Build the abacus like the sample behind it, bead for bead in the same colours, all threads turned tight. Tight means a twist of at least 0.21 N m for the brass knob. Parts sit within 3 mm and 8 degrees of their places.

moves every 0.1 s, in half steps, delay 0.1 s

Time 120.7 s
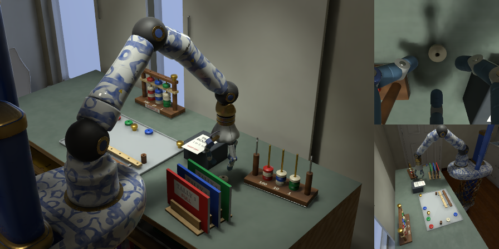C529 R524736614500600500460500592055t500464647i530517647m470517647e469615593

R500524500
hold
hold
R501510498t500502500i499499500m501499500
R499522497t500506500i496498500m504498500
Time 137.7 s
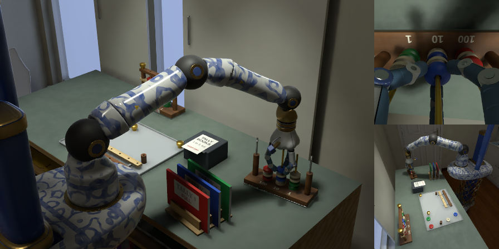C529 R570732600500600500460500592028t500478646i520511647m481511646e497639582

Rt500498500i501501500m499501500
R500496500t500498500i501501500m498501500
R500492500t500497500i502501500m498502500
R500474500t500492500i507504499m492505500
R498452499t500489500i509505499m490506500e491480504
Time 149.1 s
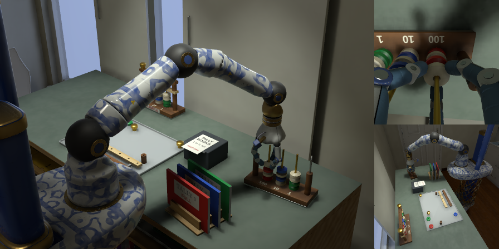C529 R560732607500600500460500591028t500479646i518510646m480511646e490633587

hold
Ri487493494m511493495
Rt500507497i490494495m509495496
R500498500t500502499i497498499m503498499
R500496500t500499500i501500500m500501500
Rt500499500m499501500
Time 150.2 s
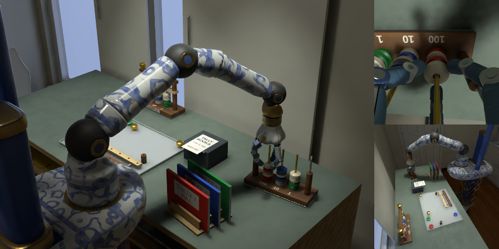C529 R560731607500600500460500591035t500475646i522512647m477513646e490632587

R500422500
R500402500e479460493
R500398500i501501500
R495406502499496502500t500499501m500500501
R476428507499488502500
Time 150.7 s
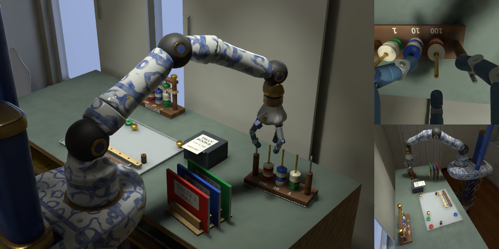C529 R560712607500600501460500591055t500465646i531518647m469518646e486623585

R450452516500480500500t500499500
R419480527500472500500
R397502535500464500500
R381514538499456502500
R375518541497452501500e427454504
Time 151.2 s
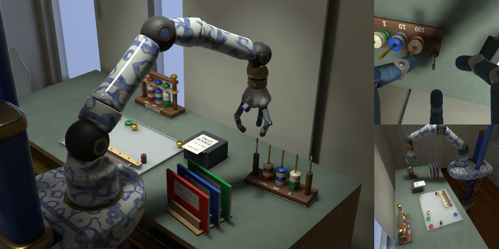C529 R542702614501600501439500579056t500464646i531518647m469518647e470607584

R375520541497448501500e433462502
R375524541500442500500e437468498
R376526539500440500500
R376528539499438502500
R377530542499438502500
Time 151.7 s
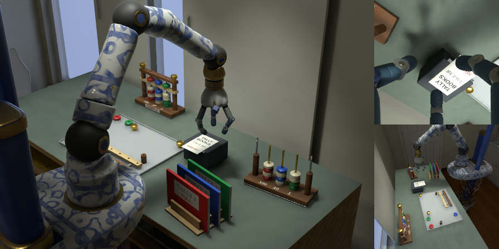C529 R510708625501600500408501540056t500464646i531518647m469518647e454599583

R378532540499436502500
R378534540500436500500
R379534538500438500500
R381536538499440502500e463504521
R380538539499440502500
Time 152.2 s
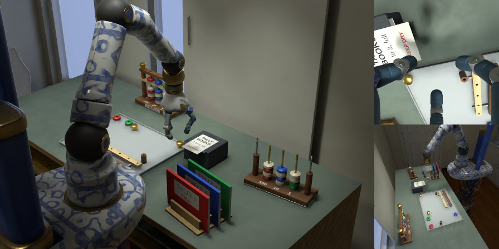C529 R481716634501600500401501489056t500464646i531518647m469518647e447598584

R380542539502444501500
R381542538502448501500
R381544538502452501500
R383544539499456502500
R397546535500466500500e456534540
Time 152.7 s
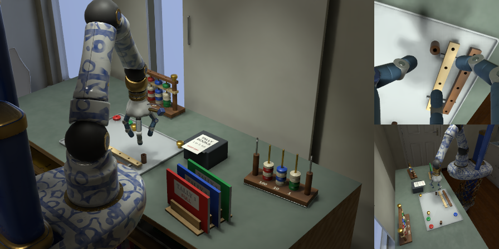C529 R450727645501600500418500443056t500464646i531518647m469518647e437602593

R414548528502474501500e458536539
R445550518502484501500
R475544509
R495526502
hold
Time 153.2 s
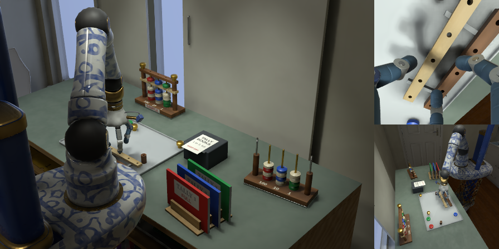C529 R431740651500600500431500427056t500464646i531518647m469518647e429612603

hold
hold
R502516501t500502500i497498500m503498500
R504534502t500505500i495497500m505497500
R504540502
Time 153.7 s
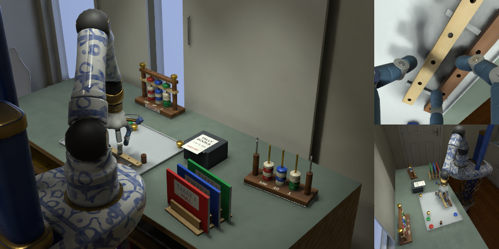C529 R431742651500600500431500428054t500465646i530517647m470517647e429614605

R502534501t500504500i495497500m505497500
R500520500t500504500i495497500m505497500
Rt500504500i495497500m505497500
Rt500504500i495497500m505497500
Rt500504500i495497500m505497500
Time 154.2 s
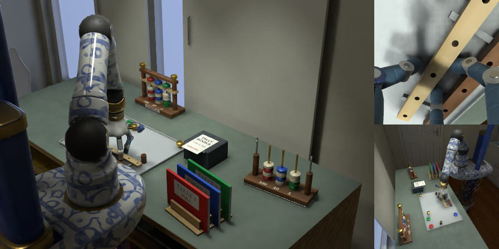C529 R432749652500600500431500428038t500472646i522513647m477513647e430617607

Rt500504501i495497500m505497500
Rt500504501i495497500m505497500
Rt500501500i495497500m505497500
Rt500500499i495497499m501499499
Ri495496499
